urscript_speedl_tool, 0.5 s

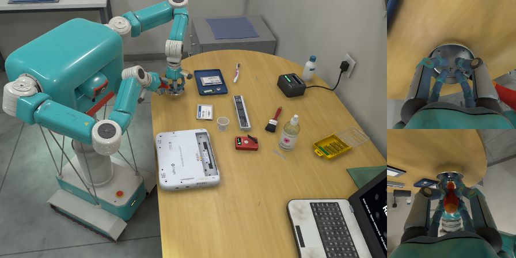R -117 831 1136, 43 65 63, -30 -55 78, 17, tips 0 -16 122, 14 0 122, 0 14 122, -16 0 122. L -64 901 1207, 0 100 0, 16 0 -99, 22, tips 0 18 124, 18 0 123, 0 -18 123, -17 0 123. Base. Camera 1674, 2 69 72, 100 -3 0

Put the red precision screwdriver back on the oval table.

speedl(in_tool([0.000, 0.004, -0.110, 0.01, 0.00, 0.00]), a=5) # right
rq_move(251) # right
set_thumb([0.000, 0.000, 0.000]) # right
set_index([0.000, 0.000, 0.000]) # right
set_middle([0.000, 0.000, 0.000]) # right
set_ring([0.000, 0.000, 0.000]) # right
speedl(in_tool([0.000, 0.001, -0.071, 0.00, 0.00, 0.00]), a=5) # left
rq_move(210) # left
set_thumb([0.000, 0.000, 0.000]) # left
set_index([0.000, 0.000, 0.000]) # left
set_middle([0.000, 0.000, 0.000]) # left
set_ring([0.000, 0.000, 0.000]) # left
set_base([0.000, 0.000, 0.000])
